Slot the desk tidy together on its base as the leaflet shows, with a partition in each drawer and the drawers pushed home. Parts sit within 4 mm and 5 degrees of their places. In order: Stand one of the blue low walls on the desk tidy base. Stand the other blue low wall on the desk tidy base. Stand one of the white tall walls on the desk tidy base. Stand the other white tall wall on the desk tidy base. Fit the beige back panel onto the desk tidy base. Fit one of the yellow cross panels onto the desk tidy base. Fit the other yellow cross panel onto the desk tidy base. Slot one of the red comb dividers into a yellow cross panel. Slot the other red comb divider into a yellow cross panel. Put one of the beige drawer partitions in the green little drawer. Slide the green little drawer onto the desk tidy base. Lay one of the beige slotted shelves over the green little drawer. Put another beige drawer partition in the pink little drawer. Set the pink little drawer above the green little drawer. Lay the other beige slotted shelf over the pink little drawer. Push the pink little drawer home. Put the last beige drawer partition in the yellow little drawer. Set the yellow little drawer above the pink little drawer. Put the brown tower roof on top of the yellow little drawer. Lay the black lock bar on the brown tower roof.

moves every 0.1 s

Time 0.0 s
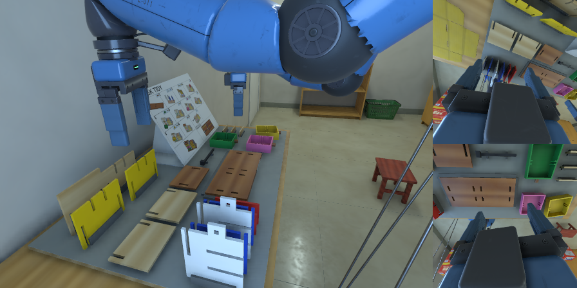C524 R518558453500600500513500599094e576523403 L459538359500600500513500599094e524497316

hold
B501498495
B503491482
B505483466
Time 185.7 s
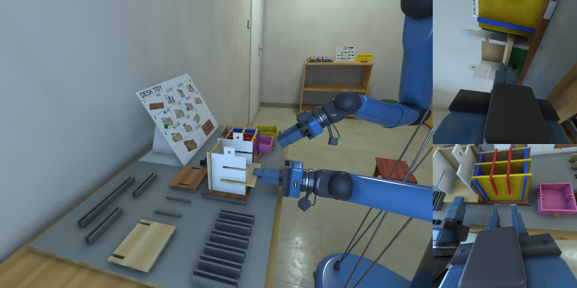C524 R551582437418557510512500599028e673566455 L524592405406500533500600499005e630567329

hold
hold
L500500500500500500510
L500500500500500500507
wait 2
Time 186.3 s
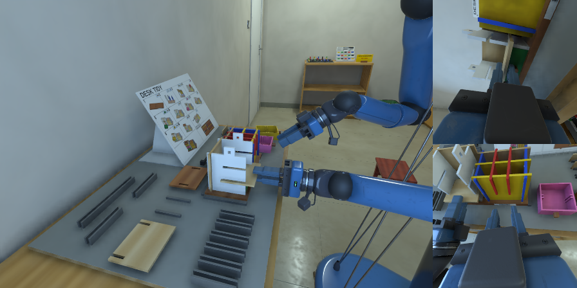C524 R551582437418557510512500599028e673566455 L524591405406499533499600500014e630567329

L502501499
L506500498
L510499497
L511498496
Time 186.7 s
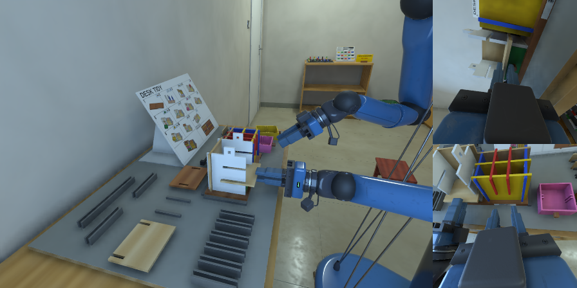C524 R551582437419557510512500599028e673566455 L526592404406500533500600499012e631566327

L509497497
L504495499
L498495501
L493497502
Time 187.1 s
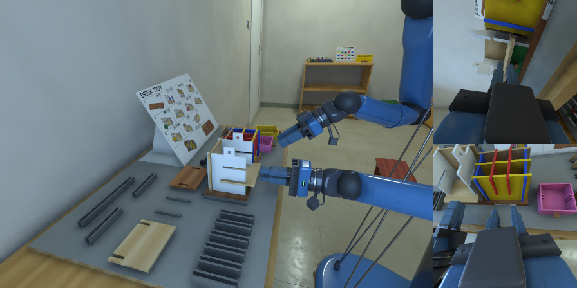C524 R551582437418557510512500599028e673566455 L528590403406500533500600499012e632566325

L489499503
L488499504
L489499504
L490500503
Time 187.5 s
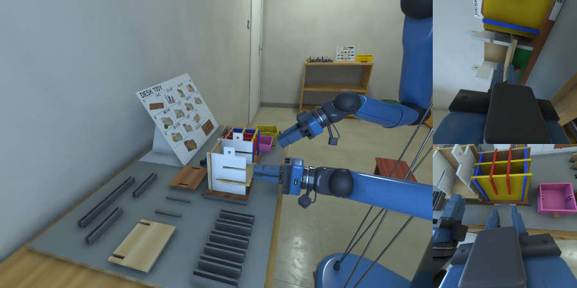C524 R551582437418557510512500599028e673566455 L523590405406500533499600499012e630567329

L492500502
L495500501
L499500500
L503500499
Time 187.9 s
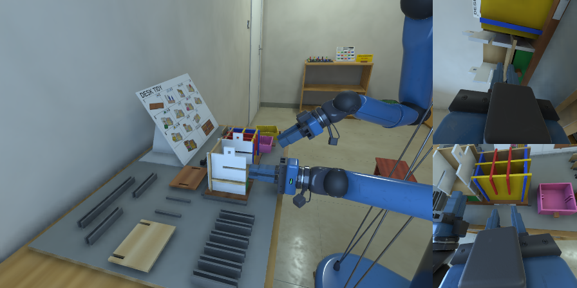C524 R551582437418557510512500599028e673566455 L521590405406500533499600499012e630567331

L510499497
L517496495
L515496495
L507498498
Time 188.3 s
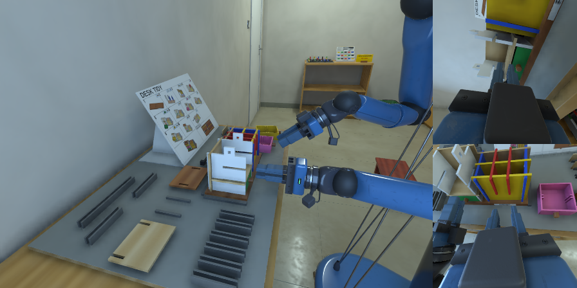C524 R551582437418557510512500599028e673566455 L526589403406500533500600499012e632566326

hold
hold
hold
hold
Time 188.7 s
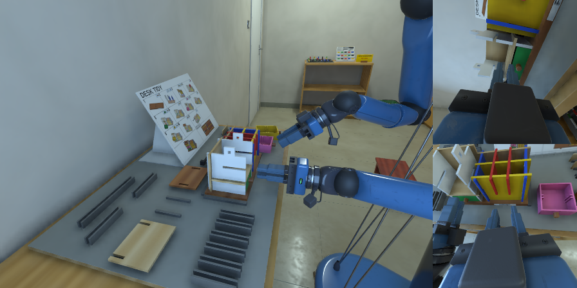C524 R551582437419557510512500599028e673566455 L527589404406500533500600499012e632566326

R496502516495509497488 L520501499493501496500
R491505533490518493500 L538503498485502491500
R489506538489521492500 L539503495481502488500
R488506539489521492500 L532502491479501486500
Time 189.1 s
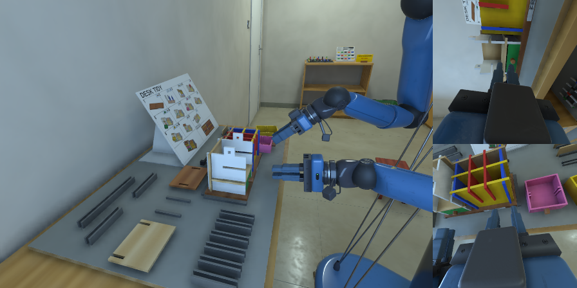C524 R549584447425563517529509595028e667568451 L537589402407513533508598484012e633562315

R486506541488523491500 L525502486477500482500
R484505543488525491500 L517501481476500479500
R482504544487526491500 L510500476478501477500
R481504542487525491500 L504498473480503475500
